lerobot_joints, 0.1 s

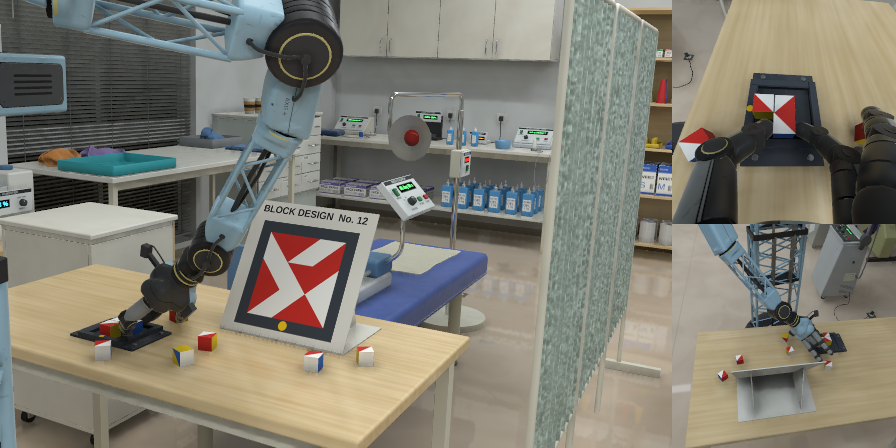R joints 63 93 32 107 15 12 -57, 529 -29 38, 22 70 -68, 96 -27 4, 26, tips 0 -26 176, 30 106 171, 0 24 178, -30 110 169. Torso joints 771. Camera -815 -766 559, 95 23 -20, 24 -97 3
{"j1.pos": 63.4, "j2.pos": 93.4, "j3.pos": 32.1, "j4.pos": 106.9, "j5.pos": 15.5, "j6.pos": 12.4, "j7.pos": -57.0, "grip.pos": 17, "thumb_x.pos": 0.0, "thumb_y.pos": -25.9, "thumb_z.pos": 176.1, "index_x.pos": 30.3, "index_y.pos": 106.4, "index_z.pos": 170.7, "middle_x.pos": 0.0, "middle_y.pos": 23.7, "middle_z.pos": 178.0, "ring_x.pos": -30.3, "ring_y.pos": 109.6, "ring_z.pos": 169.2, "t1.pos": 771.2}

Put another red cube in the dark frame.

{"j1.pos": 63.4, "j2.pos": 93.5, "j3.pos": 32.1, "j4.pos": 106.8, "j5.pos": 15.4, "j6.pos": 12.4, "j7.pos": -57.1, "grip.pos": 18, "thumb_x.pos": 0.0, "thumb_y.pos": -26.9, "thumb_z.pos": 176.1, "index_x.pos": 30.3, "index_y.pos": 106.3, "index_z.pos": 170.8, "middle_x.pos": 0.0, "middle_y.pos": 24.6, "middle_z.pos": 178.0, "ring_x.pos": -30.3, "ring_y.pos": 108.9, "ring_z.pos": 170.2, "t1.pos": 771.2}
